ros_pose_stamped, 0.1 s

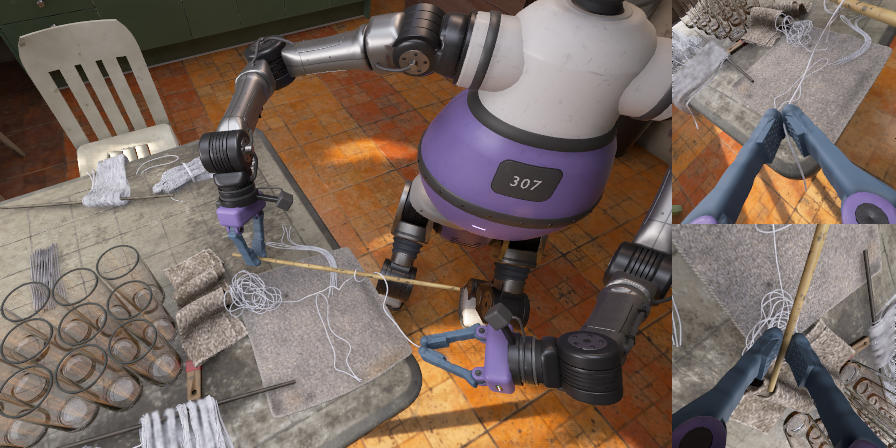R 425 -470 111, 35 25 -90, 94 -13 33, 5. L 523 -130 142, -3 -87 -48, -100 3 -1, 0. Camera 757 -228 725, -59 -15 -80, -27 96 2
right_pose: {position: {x: 0.4253, y: -0.4697, z: 0.1112}, orientation: {x: 0.720, y: 0.659, z: 0.218, w: 0.027}}
right_gripper: {position: 0.0053}
left_pose: {position: {x: 0.5233, y: -0.1301, z: 0.1417}, orientation: {x: 0.598, y: -0.620, z: 0.355, w: 0.363}}
left_gripper: {position: 0.0000}

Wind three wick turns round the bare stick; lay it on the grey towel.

right_pose: {position: {x: 0.4253, y: -0.4697, z: 0.1113}, orientation: {x: 0.720, y: 0.659, z: 0.218, w: 0.026}}
right_gripper: {position: 0.0000}
left_pose: {position: {x: 0.5234, y: -0.1302, z: 0.1419}, orientation: {x: 0.598, y: -0.620, z: 0.355, w: 0.363}}
